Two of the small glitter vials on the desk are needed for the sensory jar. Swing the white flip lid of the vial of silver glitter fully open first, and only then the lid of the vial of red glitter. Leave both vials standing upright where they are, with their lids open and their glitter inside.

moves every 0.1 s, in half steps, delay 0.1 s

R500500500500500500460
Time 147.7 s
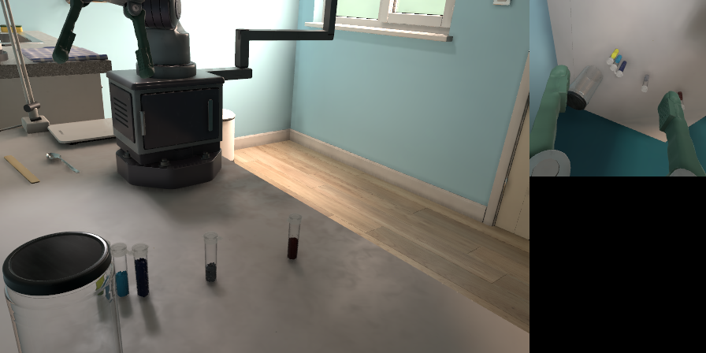C523 R445526402498593464581522555100

R504502495501492502460
R510506486503480505460
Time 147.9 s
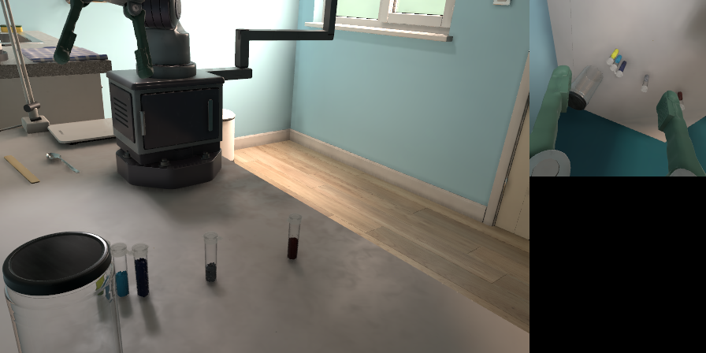C523 R445527401499594465579522557081

R515510475507464510460
R519514470509452513479
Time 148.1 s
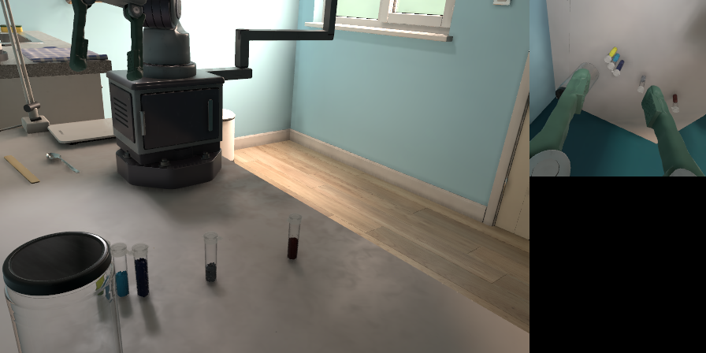C523 R447527400500594466574523564050

R522518468511444512500
R525520466510442510500
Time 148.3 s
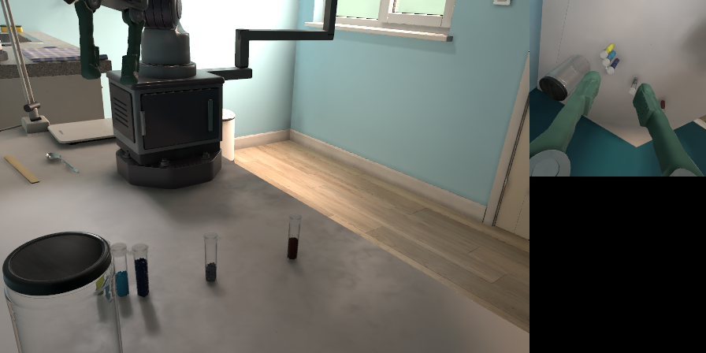C523 R449529396501595470558524578040

R526520468507444510500
R526522468507442510500
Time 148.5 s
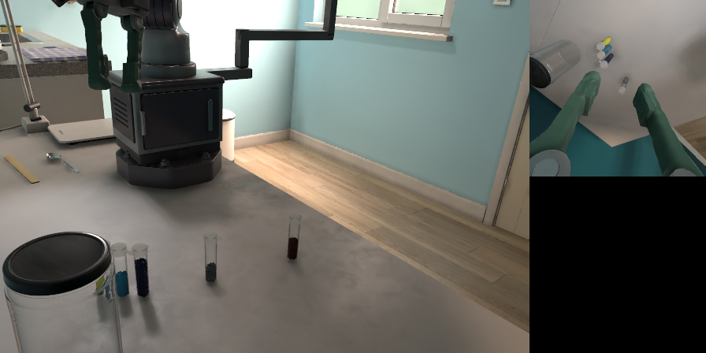C523 R452532391504597474534523591040

R527524469507442510500
R530526470506442508500
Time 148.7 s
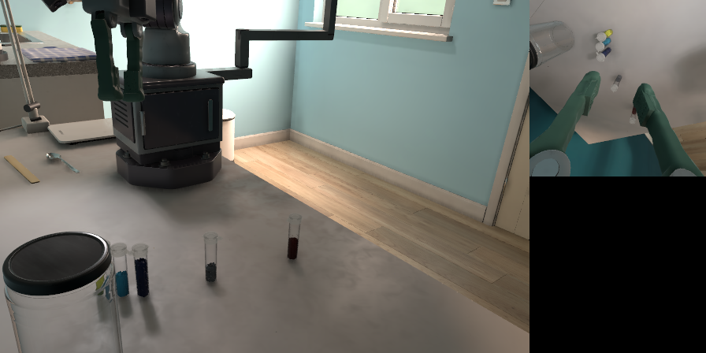C523 R455534388505597478511521597040

R533528473506442505500
R531528474505442504500
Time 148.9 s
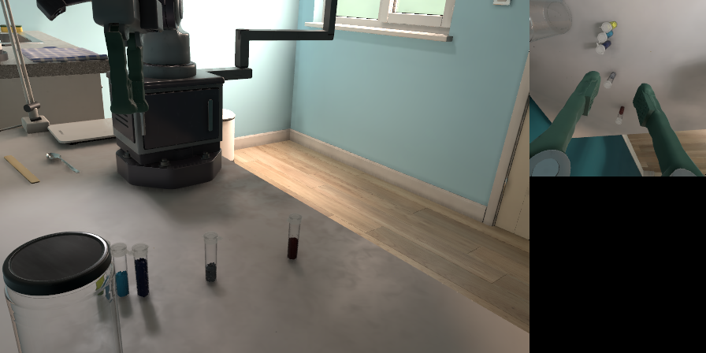C523 R458537386507598481495519598040

R531530474504440502500
R532532476502440503500
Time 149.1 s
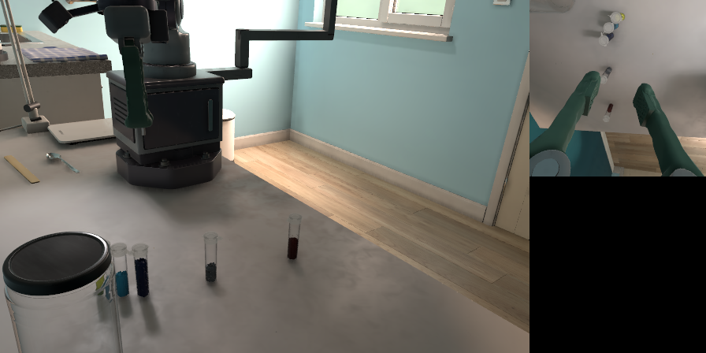C523 R462541382510599486467516593040

R534534479502442503500
R535536481503442501500
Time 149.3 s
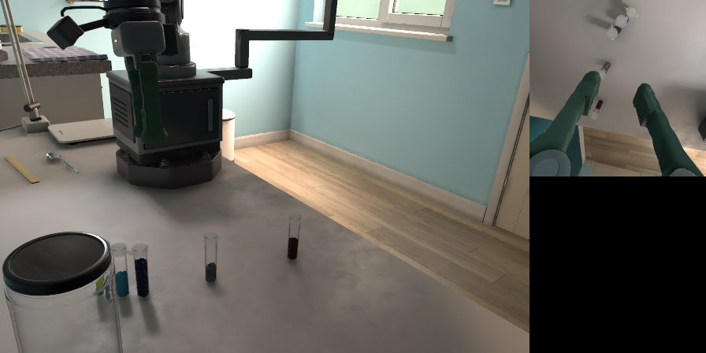C523 R465543380511599489452515586040

R535538481503440498500
R535538484502440499500
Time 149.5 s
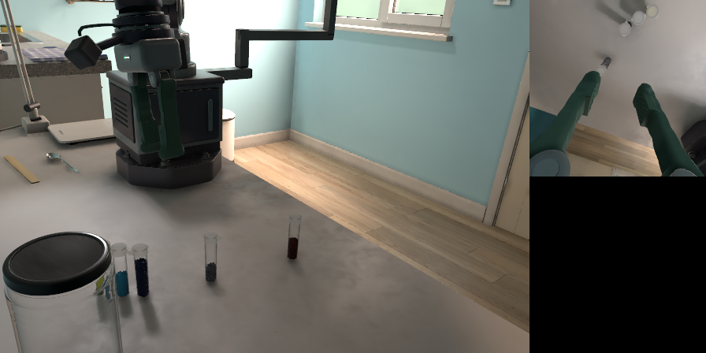C523 R469548378513599493434514573040

R534542486502442499500
R537546487502442496500
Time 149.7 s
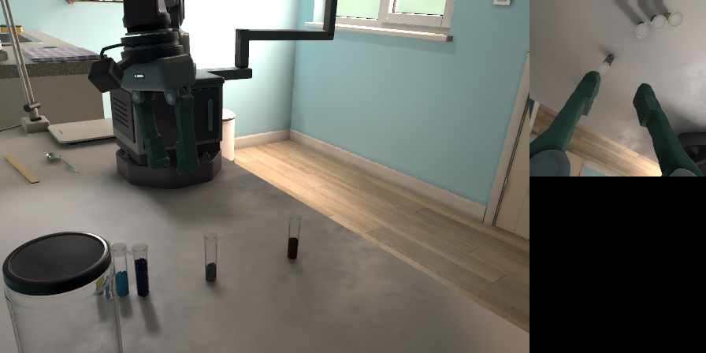C523 R473552377515599497419514557040

R535546491501444494500
R532546493501448494500
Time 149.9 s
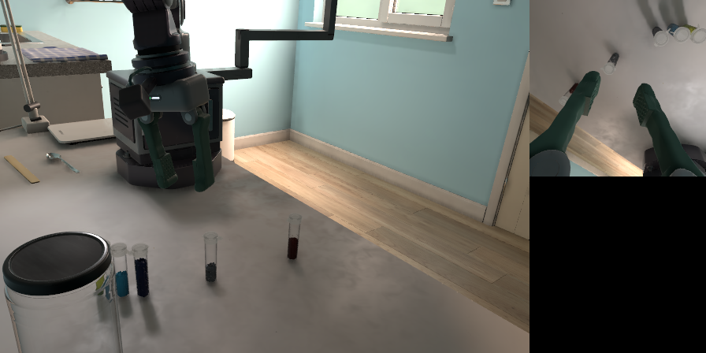C523 R477557375517599502409515538040

R525542495501460494500
R516538499502474496500
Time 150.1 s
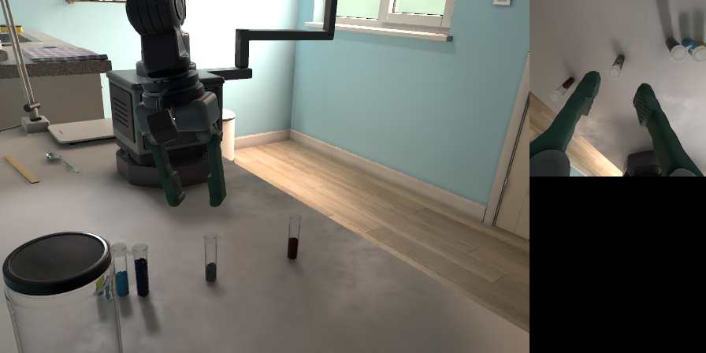C523 R481563374518598506403517517040

R508526502502486499500
R504510499
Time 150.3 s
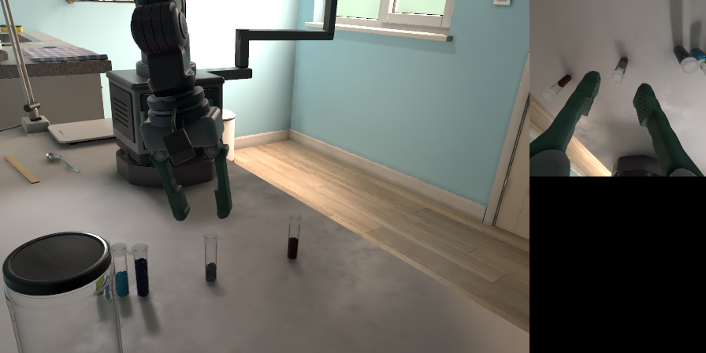C523 R482566375518598508402517512040

hold
hold
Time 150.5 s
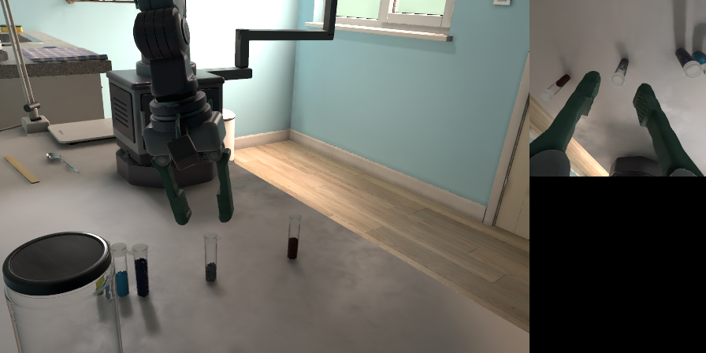C523 R482566374518598508402517511040

R499502503
R504518509
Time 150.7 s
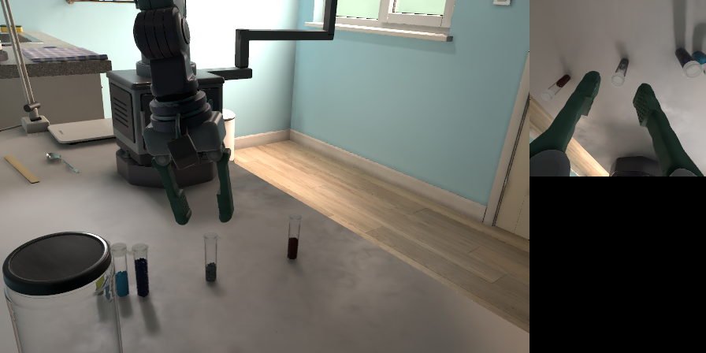C523 R482567374518598508402517512040

R508532516
R509536513
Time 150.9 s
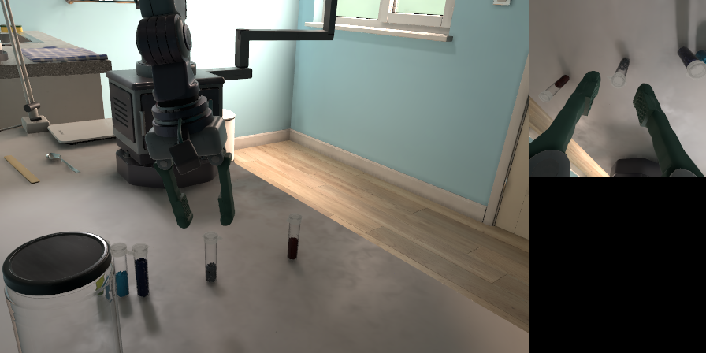C523 R483570376518598508402517512040

R504532507500500500496
R501526502
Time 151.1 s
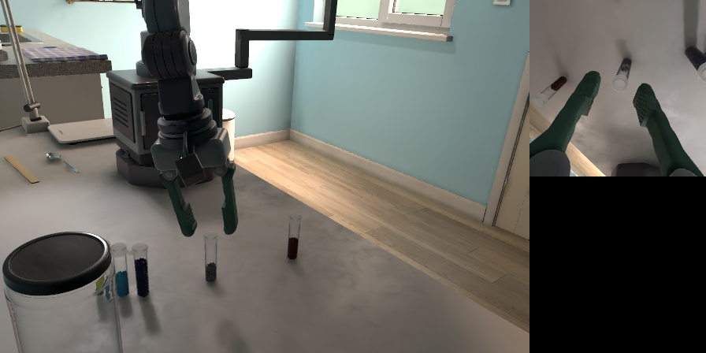C523 R484573377518598508402517512040

R502518499
R502510499
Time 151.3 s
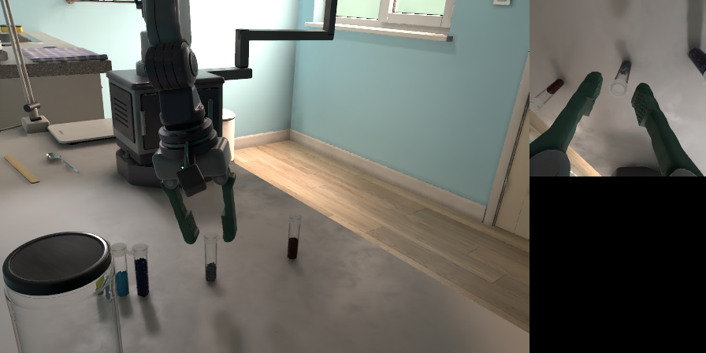C523 R484576377518598508402517512036

hold
hold
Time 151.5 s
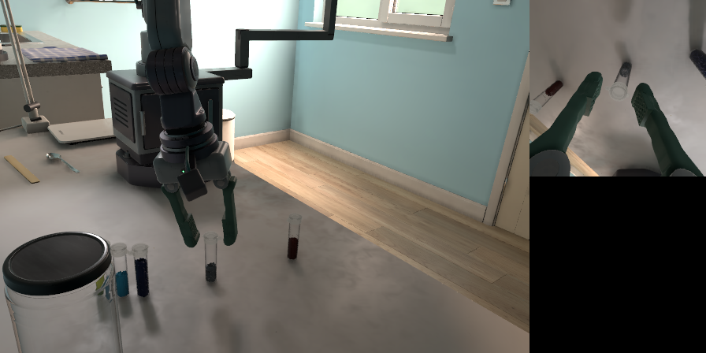C523 R484576377518598508402517512036

hold
R499500503500500500495
R499500503500500500491
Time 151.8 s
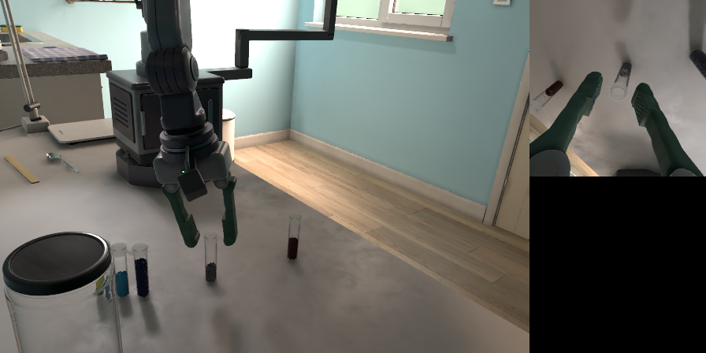C523 R484576377518598508402517512036

hold
hold
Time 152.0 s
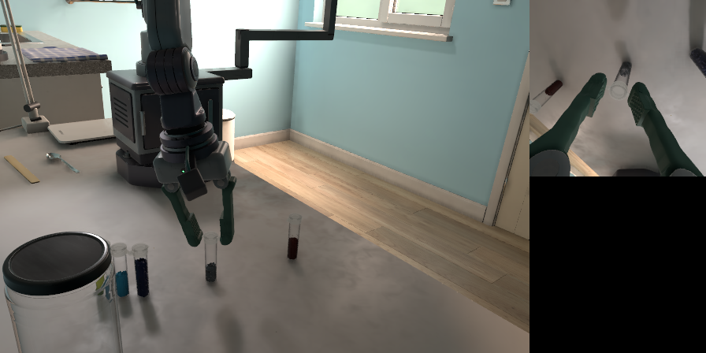C523 R484576377518598508402517512027

R500500500500500500495
hold
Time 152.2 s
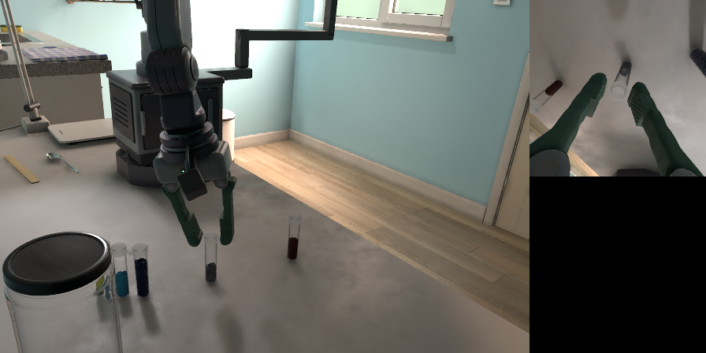C523 R484576377518598508402517512025

hold
hold
R500502500500500500491
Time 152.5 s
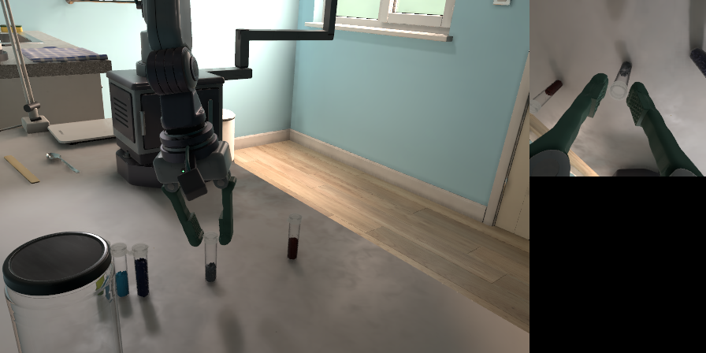C523 R484576377518598508402517512024

R500506500
R500508500
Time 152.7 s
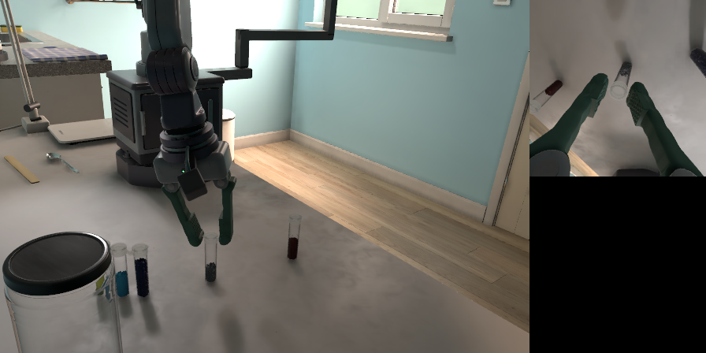C523 R484577377518598508402517512023

R500508500500500500504
hold
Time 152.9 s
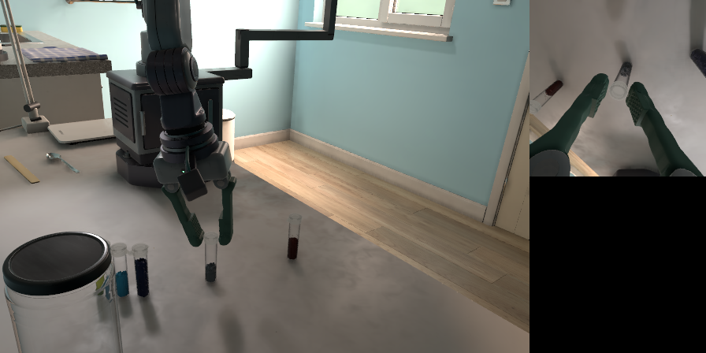C523 R484577377518598508402517512023

hold
hold
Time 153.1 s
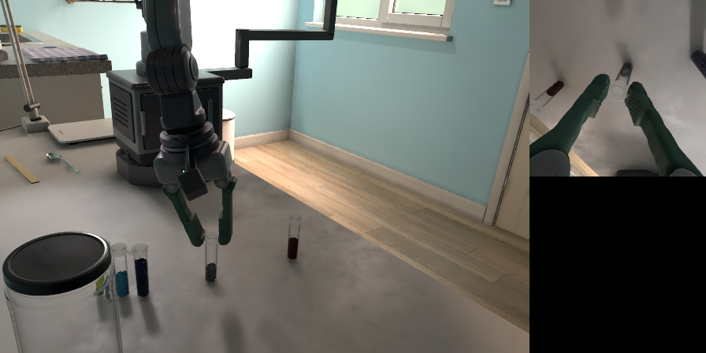C523 R484576377519598508402518512019

hold
hold
R498512504
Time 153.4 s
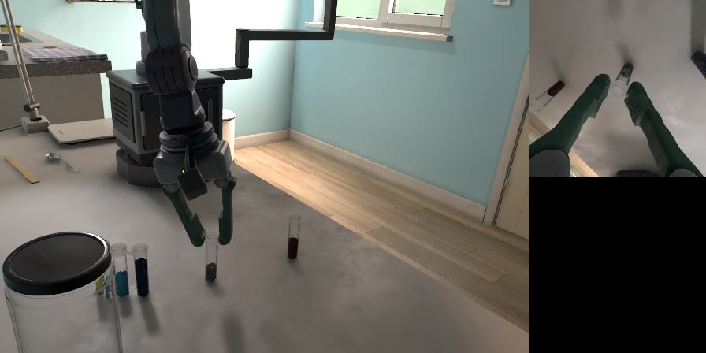C523 R484576377519598508402518512019

R498512504502500506500
R498512504502500511500
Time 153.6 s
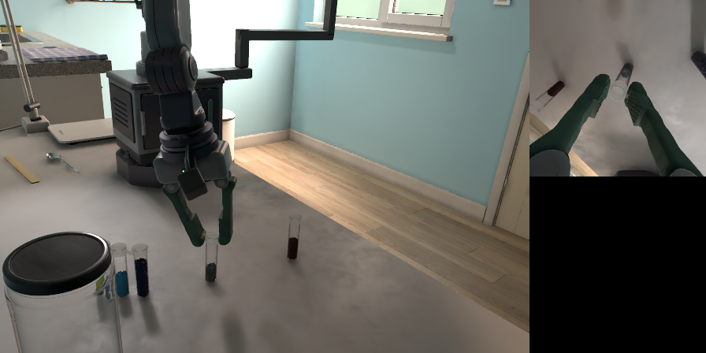C523 R484576377519598508402518512019

R496512505503500512500
R496512505503500515500
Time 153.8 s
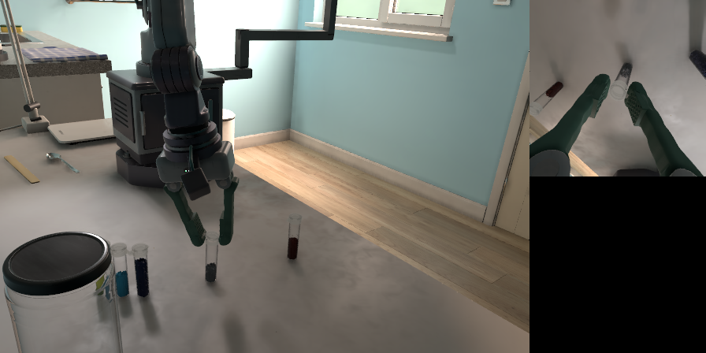C523 R484576377515599508402514512019

R497512507503500519500
R499514506505500521490
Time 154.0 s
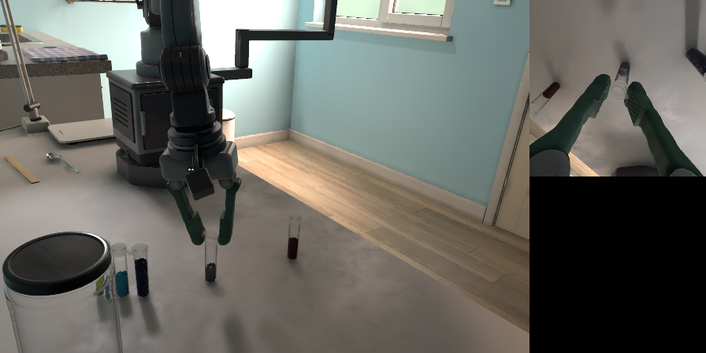C523 R484576377509599509401507512018

R498514504505500521500
R498514504505500521500
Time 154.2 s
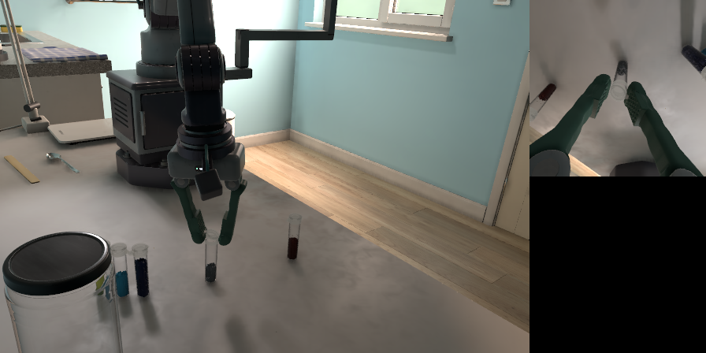C523 R484576377503599510401502512018

R496514505503500515500
R499516506502500506510
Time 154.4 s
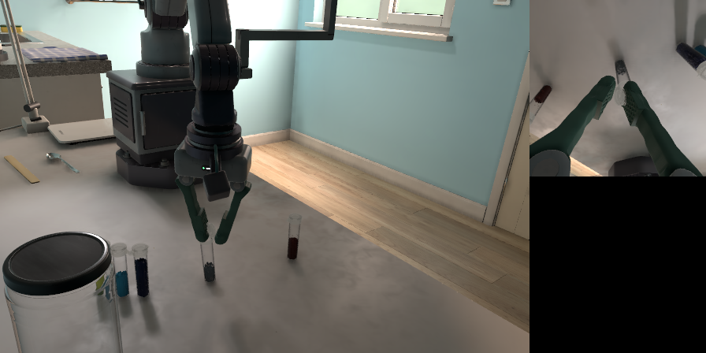C523 R484576377496599510401494512008

hold
hold
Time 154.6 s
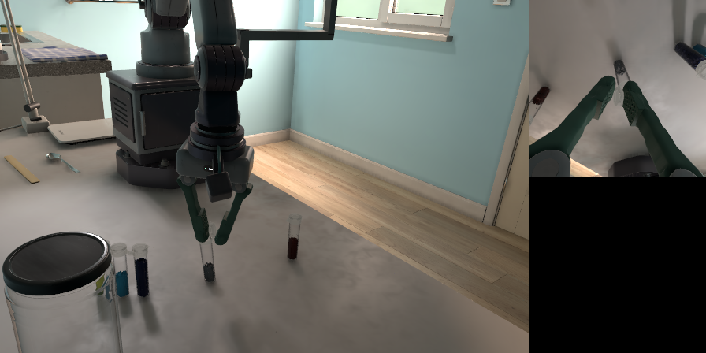C523 R484576377495599510401494512013

R499516506
hold
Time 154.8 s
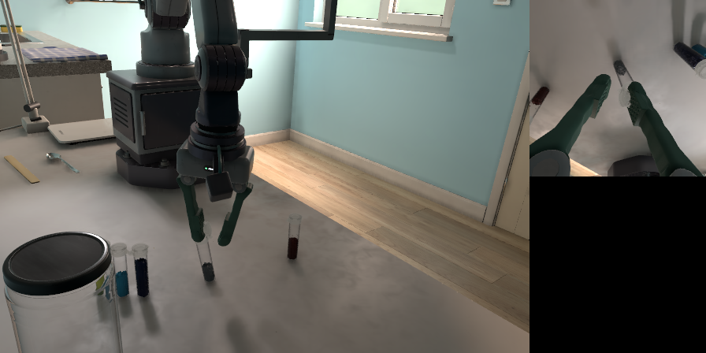C523 R484576377494599510401493512018

hold
hold
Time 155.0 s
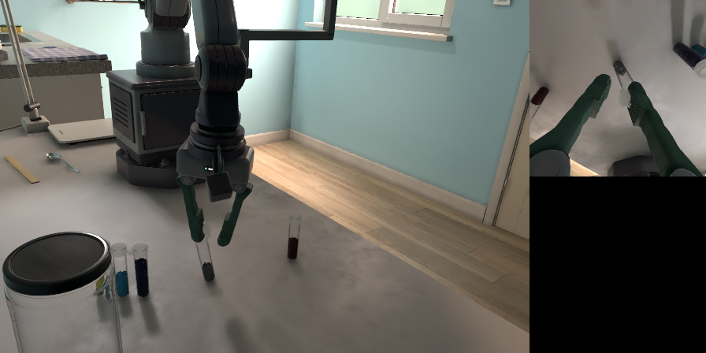C523 R484576377494599510401493512018

R500500500500500500500
hold
hold
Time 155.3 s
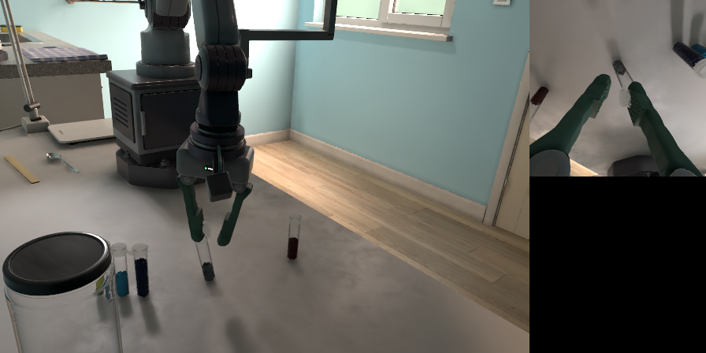C523 R484575377494599510401492512018

hold
hold
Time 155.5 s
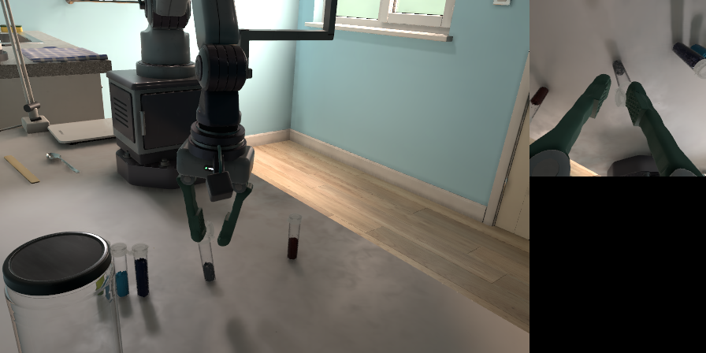C523 R484576377494599510401493512018

R501502502500500490500
R499504503499500481500
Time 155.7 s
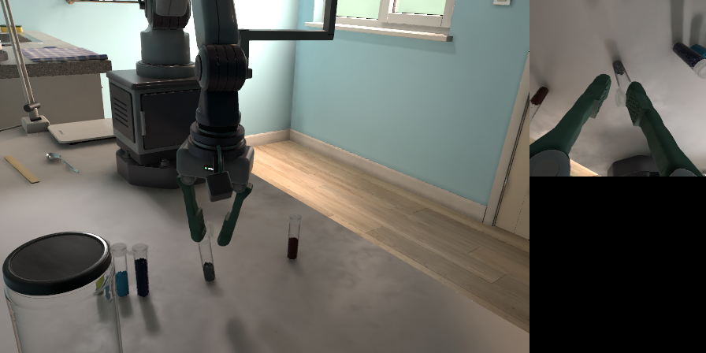C523 R484575377497599510401496512018

R499504503498500479500
R499504503499500481500
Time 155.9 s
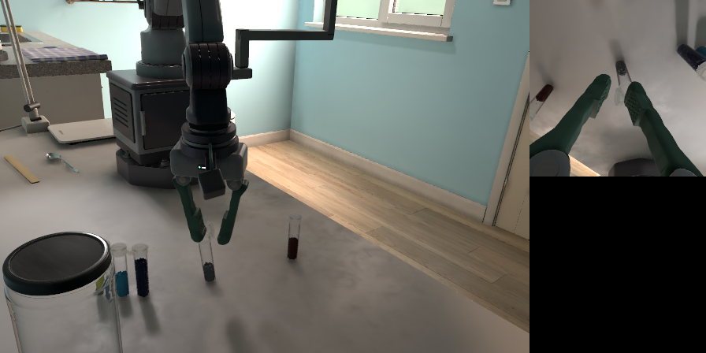C523 R484575377503600509401501512018

R501506502501500487500
R502508503501500494496
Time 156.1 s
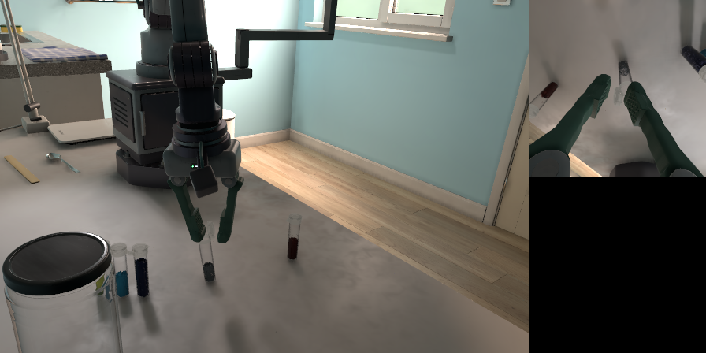C523 R484575377509599509401508512018

R504508502
R506506501500500500497
